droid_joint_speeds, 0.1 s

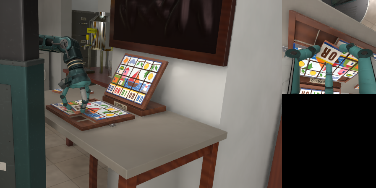R joints 99 -25 114 -16 -58 -139, 44 -200 857, 15 0 -99, 66 74 10, 55, tips 0 -33 152, 33 19 152, -32 18 152. Torso joints 822. Base. Camera -957 -653 1195, 95 19 -24, 21 -97 6

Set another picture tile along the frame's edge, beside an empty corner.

[0.46, 0.02, -0.06, 0.56, 0.24, -0.88, 0.73, 0.000, 0.000, 0.000, 0.000, 0.000, 0.000, 0.000, 0.000, 0.000, 0.000, 0.000, 0.000, 0.00]
